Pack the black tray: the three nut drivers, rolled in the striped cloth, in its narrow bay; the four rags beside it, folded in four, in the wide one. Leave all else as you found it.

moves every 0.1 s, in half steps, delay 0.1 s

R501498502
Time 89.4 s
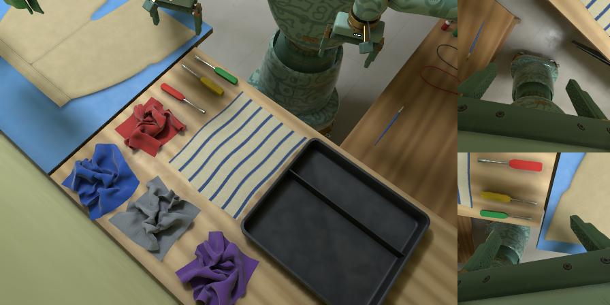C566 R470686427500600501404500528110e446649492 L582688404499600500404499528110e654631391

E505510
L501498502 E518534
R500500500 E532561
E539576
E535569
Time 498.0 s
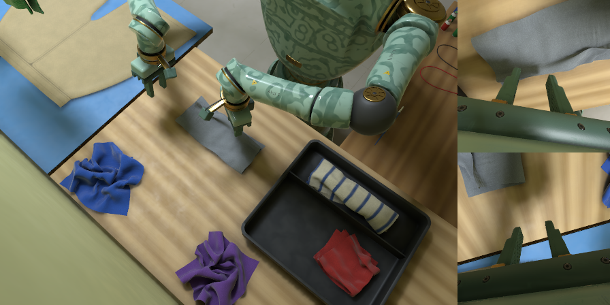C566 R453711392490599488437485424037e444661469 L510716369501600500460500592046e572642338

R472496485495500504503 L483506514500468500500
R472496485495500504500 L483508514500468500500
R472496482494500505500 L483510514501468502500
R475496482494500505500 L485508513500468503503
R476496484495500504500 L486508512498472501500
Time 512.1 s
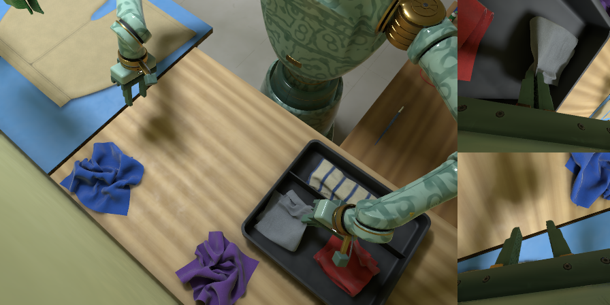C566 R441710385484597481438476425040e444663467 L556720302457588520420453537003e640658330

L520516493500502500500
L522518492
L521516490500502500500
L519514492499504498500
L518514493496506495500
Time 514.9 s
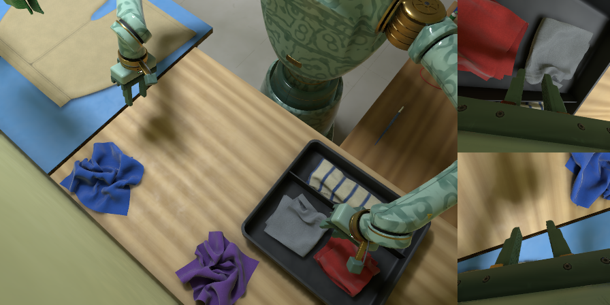C566 R441710385484597481438476425040e444663467 L567713297478596514422473556030e639652330

L488460502486520483500
L487462503484522487500
L484466506482524491504
L480470507483526496500
L478472508483526496500
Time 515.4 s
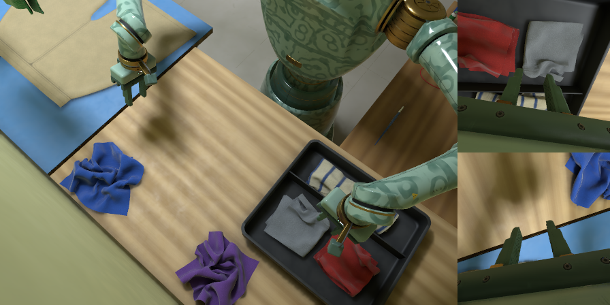C566 R441710385484597481438476425040e444663467 L563703298490599502434492575034e634647328

L478476511483524496500
L476478512486522496500
L482486510490518498500
L488492507493512498500
hold
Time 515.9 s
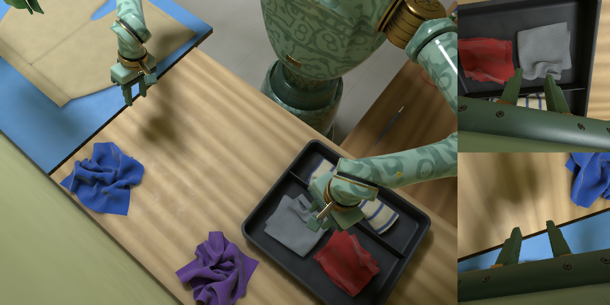C566 R441710385484597481438476425040e444663467 L558699300493599493449503586034e631645328

hold
hold
R499500490498502501497 L495500507500508500500
R499504480497502503500 L488500513500516497503
R498506470495500504495 L483500520502524496500
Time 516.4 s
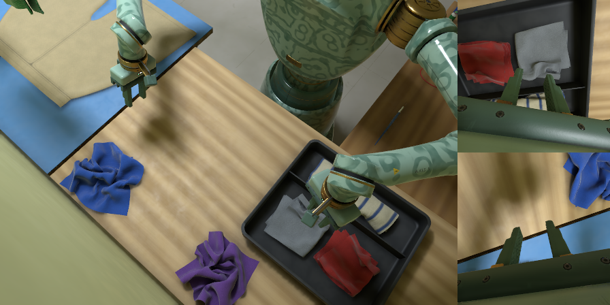C566 R441710383484597481438475426037e445663466 L557698301493599492453504588034e630645328

R496508464495500504493 L481500524505530496500
R496508461494500505500 L479500528505532496500
R496508461494500505496 L481500527503532495500
R496508464494500505500 L481500527503532495500
R499510467494500505496 L482502528503532495500
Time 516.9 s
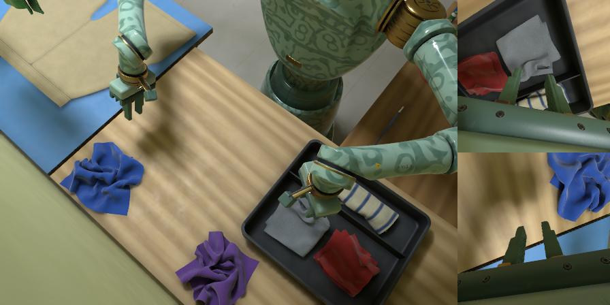C566 R440713372479595476439468427026e447666457 L550699308496600497484502599037e623645326

R500510469494502505500 L483504527503532495500e480494498
R498510470494502505497 L483502527503530497500
R497512471494500505500 L483502527503532497500
R500510472494500502497 L485502526500532497500
R501512476 L486502527502532499500
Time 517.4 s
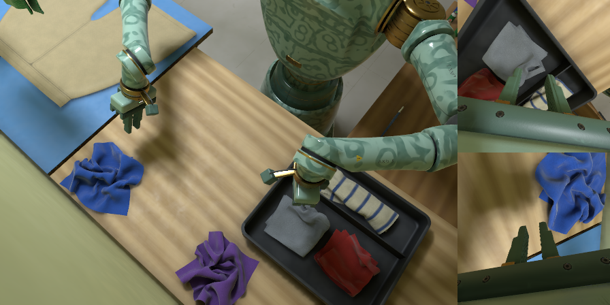C566 R439716364475593471440462429016e450669451 L546700316500600499515501599037e618645326

R501514476498500501500 L488504526502532499500
R499514477 L489506527500532500500
R500514479498500501495 L489506527500532500500
R502514480497500503500 L490506529500532500500
R500514482 L492506528500532500503
